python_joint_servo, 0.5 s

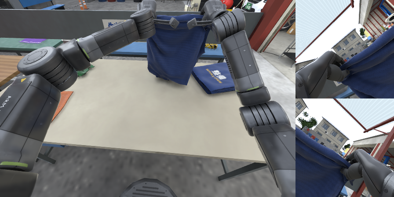R joints 73 20 -32 81 7 -54 32, 745 -188 1200, 78 -1 -63, 63 0 78, 1, tips 17 41 123, 22 59 126, 0 55 126, -12 50 122, -28 50 110. L joints 99 15 -80 71 11 -57 74, 750 43 1200, 78 0 -63, -63 0 -78, 1, tips 17 -39 124, 22 -58 127, 1 -53 126, -12 -45 120, -28 -49 109. Torso joints 266. Base. Head 5 44. Camera 107 6 1355, 67 6 -74, 9 -100 -1
right.servo_j([1.271, 0.346, -0.554, 1.406, 0.122, -0.946, 0.557])
right.gripper.move(0.001)
right.move_thumb(0.017, 0.041, 0.123)
right.move_index(0.022, 0.059, 0.126)
right.move_middle(0.000, 0.055, 0.126)
right.move_ring(-0.012, 0.050, 0.122)
right.move_little(-0.028, 0.050, 0.110)
left.servo_j([1.727, 0.270, -1.401, 1.237, 0.199, -1.001, 1.294])
left.gripper.move(0.001)
left.move_thumb(0.017, -0.039, 0.124)
left.move_index(0.022, -0.058, 0.127)
left.move_middle(0.001, -0.053, 0.126)
left.move_ring(-0.012, -0.045, 0.120)
left.move_little(-0.028, -0.049, 0.109)
torso.move(0.266)
base.move(0.000, 0.000, 0.000)
head.move(0.085, 0.766)

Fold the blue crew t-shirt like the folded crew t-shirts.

right.servo_j([1.087, 0.419, -0.536, 1.665, 0.100, -1.065, 0.608])
right.gripper.move(0.000)
right.move_thumb(0.022, 0.082, 0.098)
right.move_index(0.019, 0.032, 0.113)
right.move_middle(0.005, 0.041, 0.119)
right.move_ring(-0.013, 0.049, 0.122)
left.servo_j([1.645, 0.367, -1.425, 1.510, 0.170, -1.167, 1.370])
left.gripper.move(0.000)
left.move_thumb(0.022, -0.082, 0.098)
left.move_index(0.018, -0.027, 0.112)
left.move_middle(0.005, -0.039, 0.119)
left.move_ring(-0.011, -0.044, 0.119)
left.move_little(-0.027, -0.049, 0.109)
